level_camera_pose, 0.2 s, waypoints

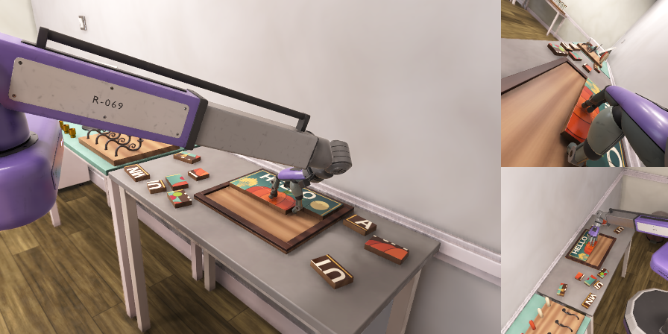R 108 496 902, -10 98 16, -68 -18 71, 69, tips 15 6 122, 23 89 123, 6 89 123, -8 31 75, -18 32 67. Base. Camera 1258, 1 40 92, 100 -2 0
R527624476490598516432482571069t500500500i500500500m500500500r500500500l500500500 B500500500

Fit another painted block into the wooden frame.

R527622476491598515432482571070t500499501i500499500r500501503l500501503 B500499500
